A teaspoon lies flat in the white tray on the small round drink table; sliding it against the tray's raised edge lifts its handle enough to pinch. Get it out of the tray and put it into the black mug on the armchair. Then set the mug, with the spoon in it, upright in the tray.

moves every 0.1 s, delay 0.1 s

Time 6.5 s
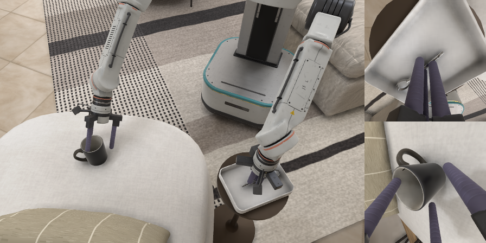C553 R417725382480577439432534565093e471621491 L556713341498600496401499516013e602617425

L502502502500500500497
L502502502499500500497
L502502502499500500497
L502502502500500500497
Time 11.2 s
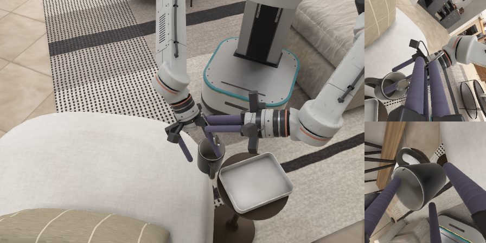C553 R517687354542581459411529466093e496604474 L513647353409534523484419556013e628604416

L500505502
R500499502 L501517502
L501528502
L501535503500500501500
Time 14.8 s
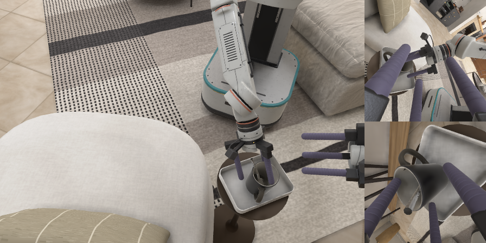C553 R557699340528581448405529494093e528610464 L574657337409534524485419556080e657612414

hold
R500504503
R500503502500500500500
hold
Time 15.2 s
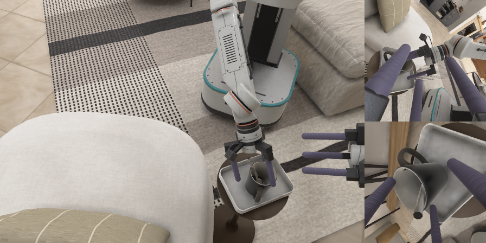C553 R557700340528581448405529494111e528612464 L574657337409534524485419556080e657612414

hold
L500499502
hold
R500500502
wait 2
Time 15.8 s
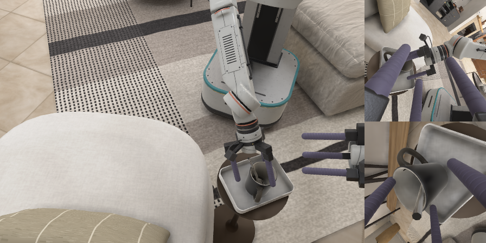C553 R557700340528581448405529494111e528612464 L574657337409534524485419556080e657612414

R496488509
R492476516
R489466520
R490464521
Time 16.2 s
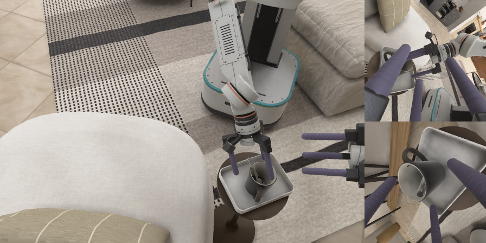C553 R555693344528580447404529494111e525602465 L574657337409534524485419556080e657612414

R490459520
R492456519
R493462515e489469513
R495473511e492481510
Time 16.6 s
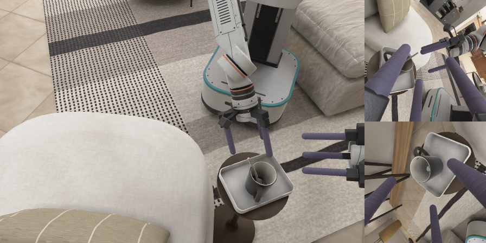C553 R551674353528580447404529494111e517578473 L574657337409533524485419556080e657612414

R497486506e496492505
hold
hold
hold
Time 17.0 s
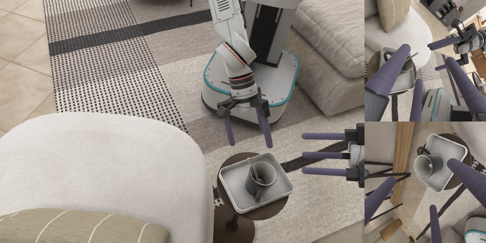C553 R550670354528581448405529494111e516575474 L574657337409534524485419556080e657612414

hold
hold
hold
R499500501
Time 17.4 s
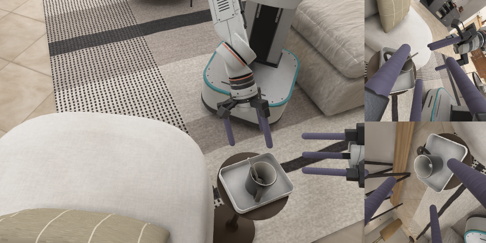C553 R550670354528581448405529494111e516575474 L574657337409534524485419556080e657612414

hold
hold
